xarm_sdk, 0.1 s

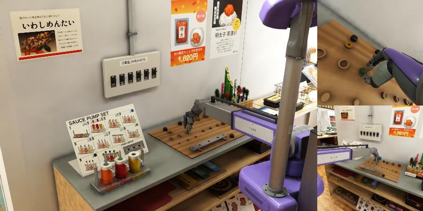R 866 61 48, 0 0 -100, 100 8 0, 25, tips 15 28 122, 23 69 123, 7 67 123, -9 32 79, -18 32 70. Base. Camera -790 948 925, 86 -35 -36, -38 -92 0
arm.set_servo_cartesian([866.3, 60.9, 48.1, -179.9, -0.1, 94.6])
arm.set_gripper_position(228)
arm.move_thumb(15.3, 27.5, 121.8)
arm.move_index(23.4, 68.5, 122.7)
arm.move_middle(6.6, 66.6, 122.6)
arm.move_ring(-9.1, 31.8, 78.7)
arm.move_little(-18.3, 32.4, 70.4)
base.move(0.0, 0.0, 0.0)

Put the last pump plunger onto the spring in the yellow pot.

arm.set_gripper_position(174)
arm.move_thumb(15.3, 31.5, 121.8)
arm.move_index(23.4, 65.5, 122.7)
arm.move_middle(6.6, 62.6, 122.6)
arm.move_ring(-9.2, 31.8, 78.2)
arm.move_little(-17.8, 32.5, 70.5)
